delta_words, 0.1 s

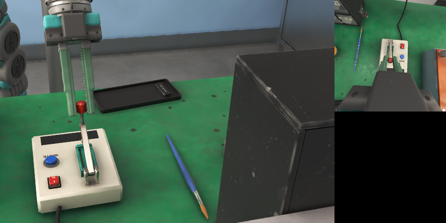R -114 378 626, 15 84 -52, -96 0 -27, 15. Camera 1269, 2 52 85, 100 -4 0

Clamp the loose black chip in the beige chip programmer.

R right 6 up 24 near 25 tipnear 4 tipright 1 close 3
